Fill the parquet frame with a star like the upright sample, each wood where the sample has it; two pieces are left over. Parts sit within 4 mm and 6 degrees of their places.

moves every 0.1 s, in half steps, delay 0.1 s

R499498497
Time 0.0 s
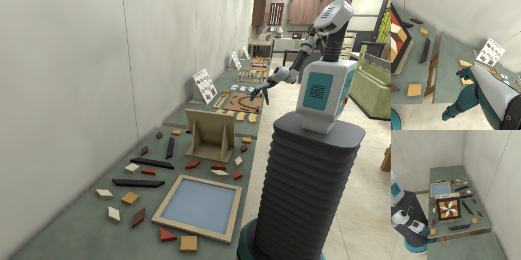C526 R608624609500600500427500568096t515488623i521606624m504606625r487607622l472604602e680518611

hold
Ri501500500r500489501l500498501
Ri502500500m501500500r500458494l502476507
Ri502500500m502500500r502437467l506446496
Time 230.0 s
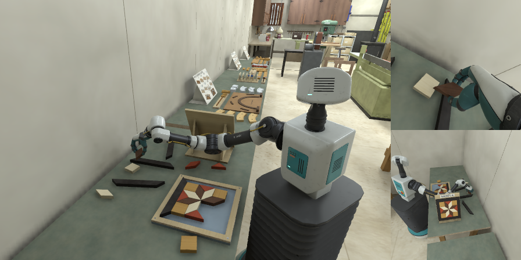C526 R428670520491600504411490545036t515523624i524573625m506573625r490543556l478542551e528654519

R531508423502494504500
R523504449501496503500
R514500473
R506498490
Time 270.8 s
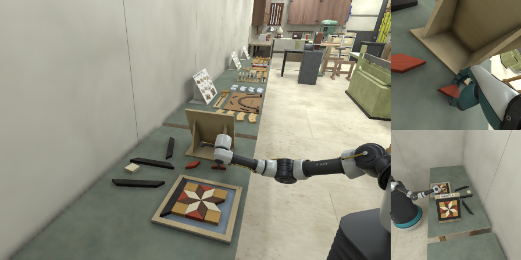C526 R537685516500600500515500599032t515523625i524569626m506569626r490540566l479539560e607658465

Rt501514497i499494499m500494498
Rr500500497l501501497
R503496499i499492498m500493498r500500497l501500497
Rr500500497
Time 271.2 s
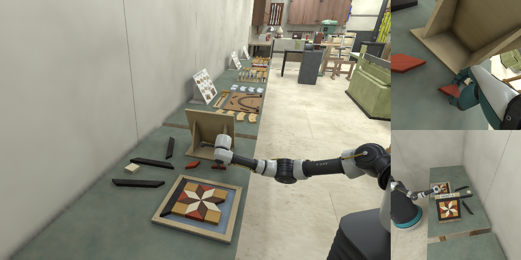C526 R537685516500600500515500599029t515525624i524570625m506570625r490540563l479539557e607658465

Rr500500497l500500498
R503488499
R503476499t501513497r500501497l500500498
R503458495502500501500
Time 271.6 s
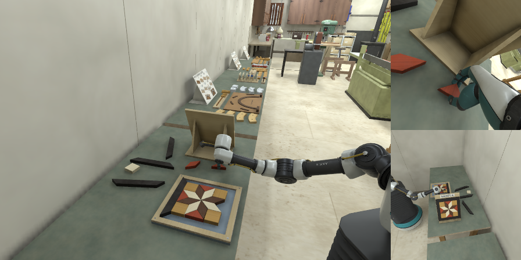C526 R537685516500600500515500599029t515525624i524569625m506569625r490540560l479540554e607658465

R503442490502496501500l500501498
R502434473504488500500r499501498
R502434450505476499500
R499448430507466500500
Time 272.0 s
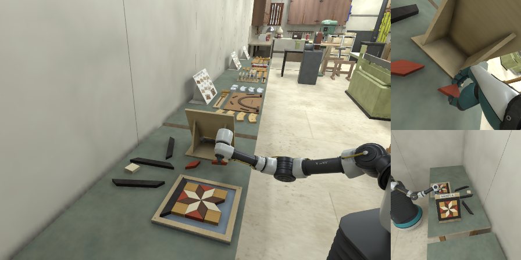C526 R537677515500600501513499599029t515525624i524569625m506569625r491541558l479540552e606656466

R499464423509462501500r500502499l500501499
R498478420509462501500
R499488423509462501500
R499494423511462502500
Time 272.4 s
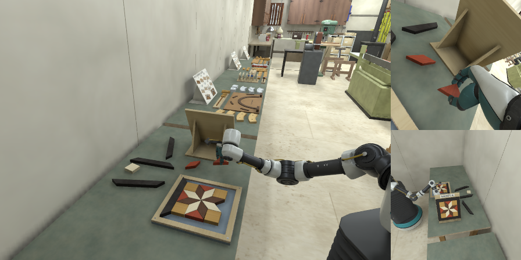C526 R536668500499600507488493599029t515525624i524569625m506569625r490543556l478542551e610661465

R499498423510462503500
R500500421508462502500
R500500421508462502500
R500500421509462505500
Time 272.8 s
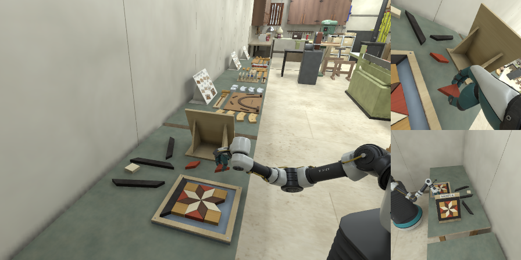C526 R536668485495599513463486592029t515525624i524569625m506569625r490543556l478542551e614669460

R499500423508462507500
R499500423506462506500
R501502424506462506500
R502504422508462507500
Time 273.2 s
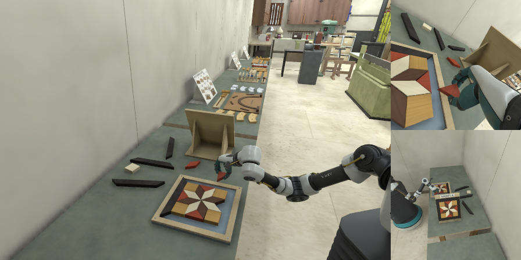C526 R535668470487598516441479578029t515525624i524569625m506569625r490543556l478542551e618676453

R501504424508462507500
R501504424505462508500
R500504426505462508500
R501506424505462508500
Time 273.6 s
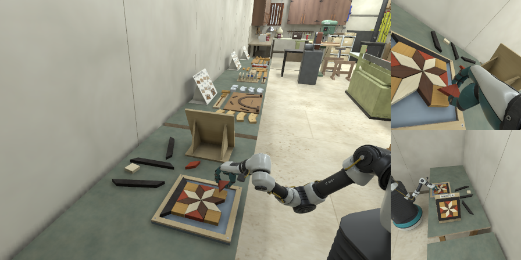C526 R534670455479596517424473559029t515525624i524569625m506569625r490543556l478542551e622683444

R501508424504462509500
R501508431504466509500
R500506444502472508500
R501502463501480505500
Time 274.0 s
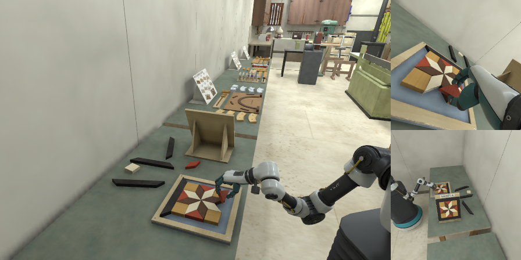C526 R534672442470595514414467540029t515525624i524569625m506569625r490543556l478542551e628689435

R501500479
hold
hold
hold
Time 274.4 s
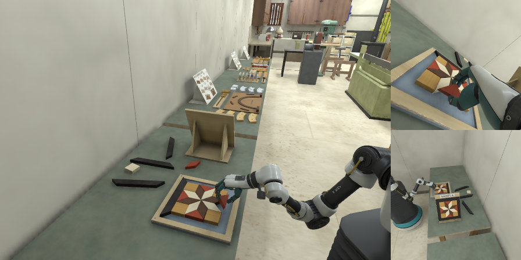C526 R534673436466593511411464529029t515525624i524569625m506569625r490543556l478542551e630690432

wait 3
R504508498500498500500
R504518498502496501500
R503528499
R500528500
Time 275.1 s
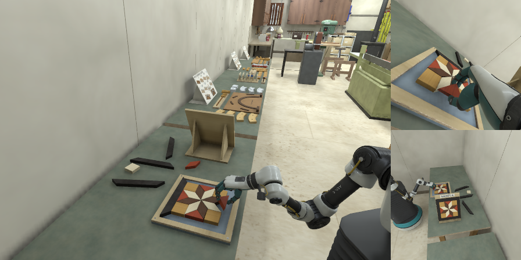C526 R534675436466593511411464528029t515525624i524569625m506569625r490543556l478542551e632690432

R496524500
R493516500
R490508501
R495504501
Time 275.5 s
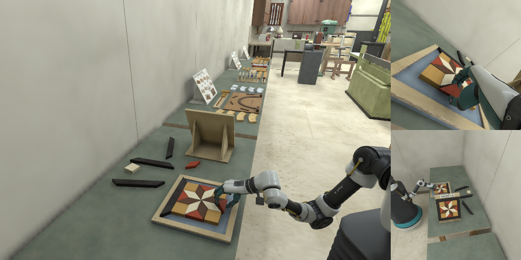C526 R533680436466593511411464528029t515525624i524569625m506569625r490543556l478542551e635691433

R497498501
hold
R501496498
hold
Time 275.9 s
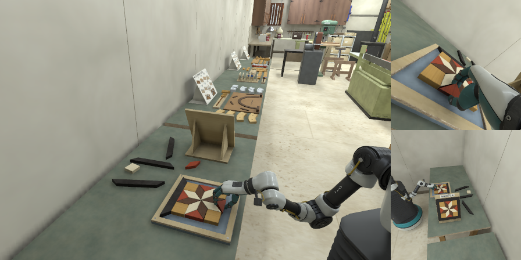C526 R532681437466593511411464528029t515525624i524569625m506569625r490543556l478542551e634691434

hold
Rt500507498i500496499m500497499
Rt500501500i500499500m500499500
Rt500498500i500502500m500502500
Rt500497500i500504500m500504500
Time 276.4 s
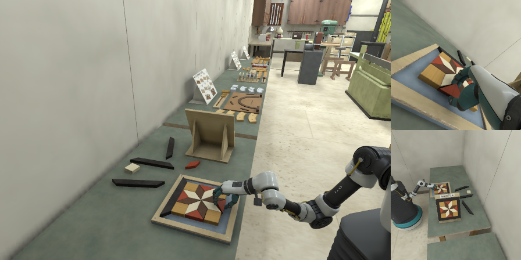C526 R532681436466593511411464528030t515524624i524569625m506569625r490543556l478542551e634691433

hold
hold
Rt500499500r500498504l500499504
Rt500499500r500499504l500499503
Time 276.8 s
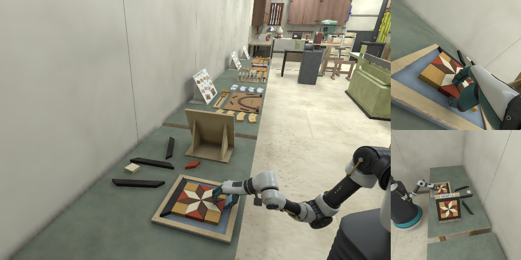C526 R532681436466593511411464528037t515521624i524573625m506573625r490543556l478542551e634691433

Ri499501500m500501500r500498507l501498506
R500496500l500499503
R497496501r500500503l500500503
R492496502r500500502l500500502
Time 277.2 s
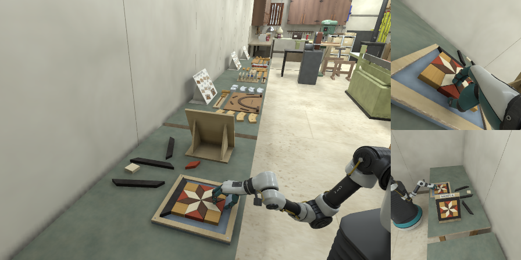C526 R531681437466593511411464528038t515520624i523574625m506574625r490540563l478540557e634691433

R493492500r500500502l501499502
R498486499l501500501
R504478498r500500501l501500501
R504470498l500500501
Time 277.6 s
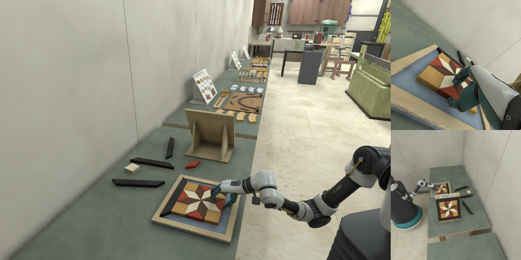C526 R530680437466593511411464528039t515520624i523574625m506574625r490541565l479539559e633691434

R503462506500504500500
R504452521498512499500
R505448538498520496500
R508452558497528494500
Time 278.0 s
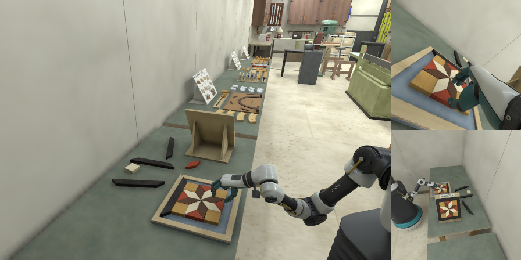C526 R530673440467594512412465533039t515520624i523574625m506574625r490541566l479539560e629689435

R509464571498534492500
R509476575496538491500
R510484573495538492500
R510490573495538492500
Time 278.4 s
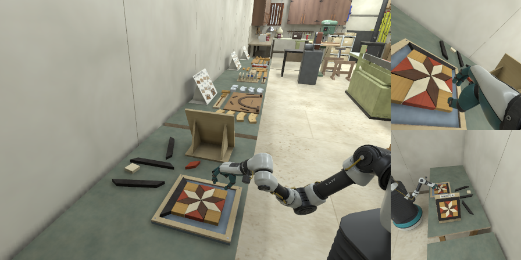C526 R532667452474595516419470550039t515520624i523574625m506574625r490541566l479539560e622683444

R511496576495538492500
R511498576495538492500
R511500576494538494500
R509500575494538494500
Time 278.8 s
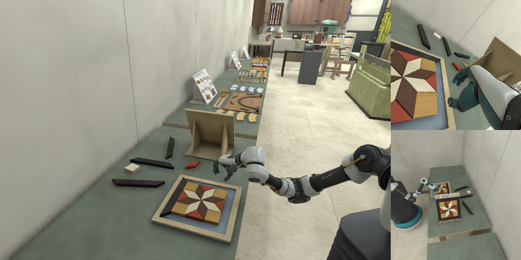C526 R534667469484597517435477573039t515520624i523574625m506574625r490541566l479539560e619677454

R509500575491538495500
R511500576491538495500
R513502577493538496500
R510504578493538496500
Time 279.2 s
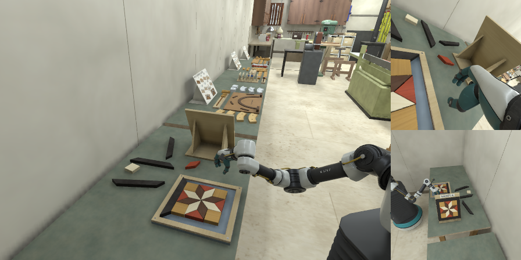C526 R535668482491599515453483587039t515520624i523574625m506574625r490541566l479539560e617670462

R511506576492536498500
R511506576492536498500
R511506572492534498500
R509506556494528499500
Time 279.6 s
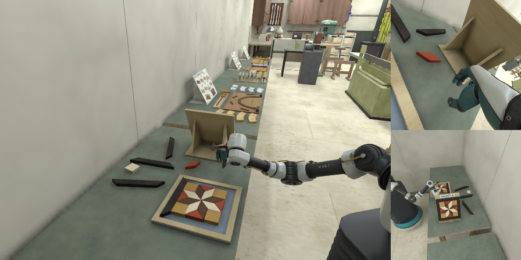C526 R537670498497599511476489597039t515520624i523574625m506574625r490541566l479539560e616664468

R507504539496520500500
R505500519
R503496506500504500500
R503496499502502501500
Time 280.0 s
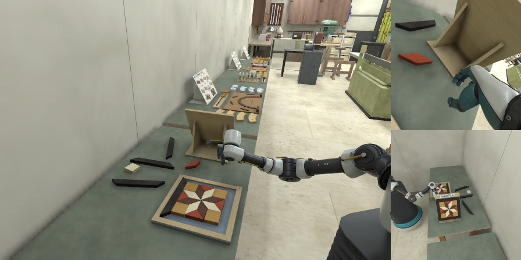C526 R538671507499600507491493599039t515520624i523574625m506574625r490541566l479539560e614660470

hold
hold
hold
B501500500
B505500501
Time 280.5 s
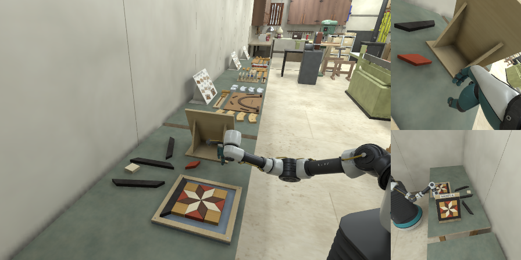C526 R538671507499600508492492599039t515520624i523574625m506574625r490541566l479539560e614660470

B511500503
B517499505
B523499506
B529499507
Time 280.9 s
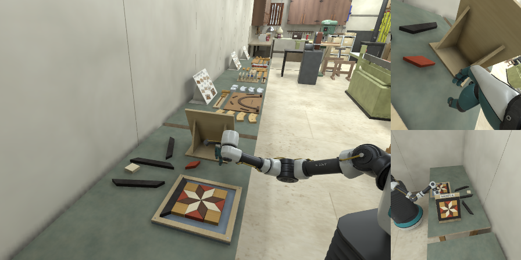C526 R535671506499600508491492599039t515520624i523574625m506574625r490541566l479539560e609660468

B534499508
B539499510
B543500511
B546500512
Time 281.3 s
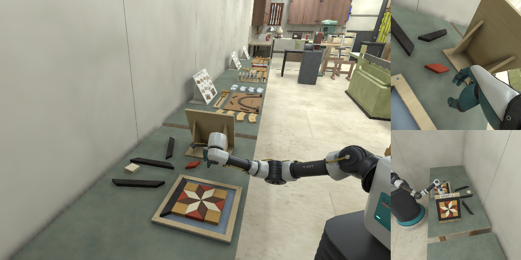C526 R517671499499600508488492599039t515520624i523574625m506574625r490541566l479539560e593660464

B548499513
B550499513
B551499513
B551499513
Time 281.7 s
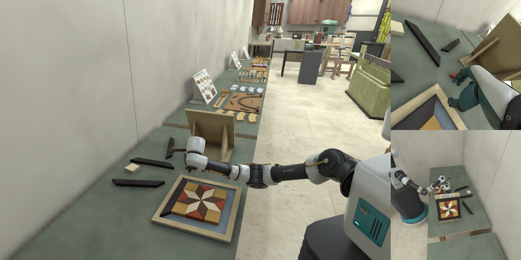C526 R492671489499600508485492599039t515520624i523574625m506574625r490541566l479539560e570660456

B550499513
B550499513
B548499512
B545499512
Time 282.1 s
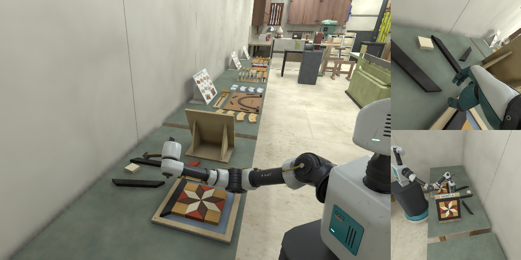C526 R467671477498600507481492598039t515520624i523574625m506574625r490541566l479539560e546660448

B541499511
B537499510
B532499508
B528499507
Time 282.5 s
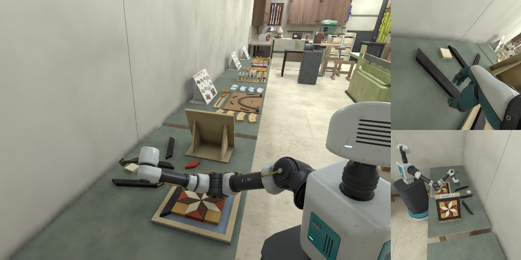C526 R446672466498600507478492597039t515520624i523574625m506574625r490541566l479539560e526660440

B522499506
B517500504
B510500502
hold
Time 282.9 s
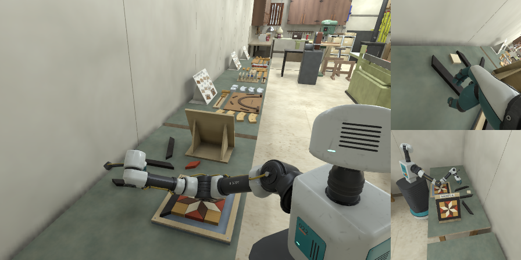C526 R435672460498600507476492597039t515520624i523574625m506574625r490541566l479539560e516660436

hold
hold
hold
hold
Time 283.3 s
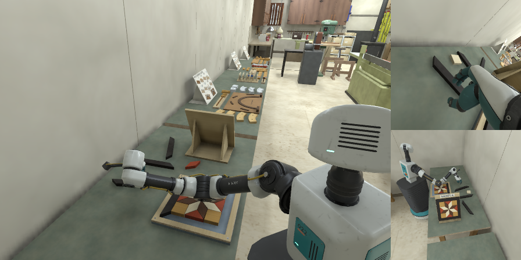C526 R435671460498600507476492597039t515520624i523574625m506574625r490541566l479539560e515660435

hold
hold
hold
R503492506500504500500
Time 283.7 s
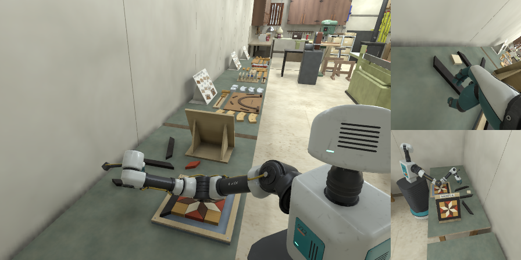C526 R434671460498600507476492597039t515520624i523574625m506574625r490541566l479539560e514660435

R501488514498508499500
R498486527496514500500
R498488538496520500500
R499494553493526500500
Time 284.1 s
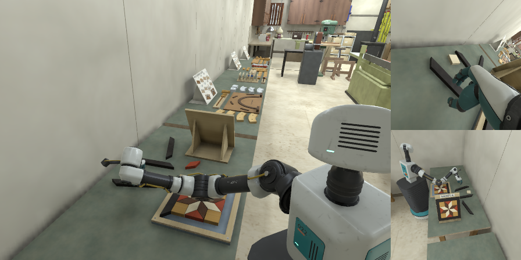C526 R434670464499600505483494598039t515520624i523574625m506574625r490541566l479539560e513658434

R498498559493530500500
R498502555493528500500
R500504539496522500500
R503502523
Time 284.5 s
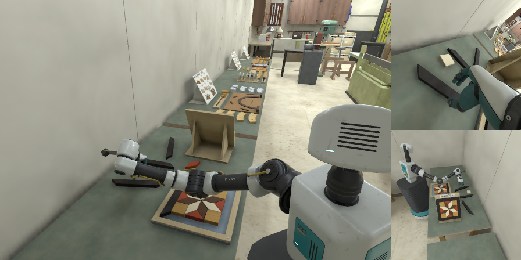C526 R433671475500600500501500600039t515520624i523574625m506574625r490541566l479539560e507652433

R504498509500506500500
R503496502
hold
hold
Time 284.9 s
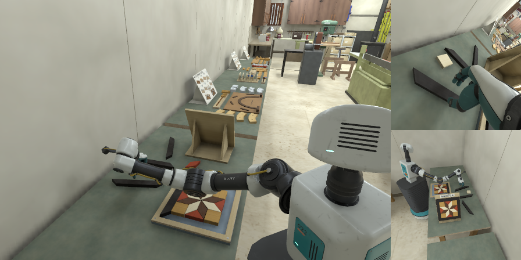C526 R433671477500600500506500600039t515520624i523574625m506574625r490541566l479539560e506650432

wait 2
R504526500t500497500i500503500m500502500
R503556502
R504568500m500502500
R503552499
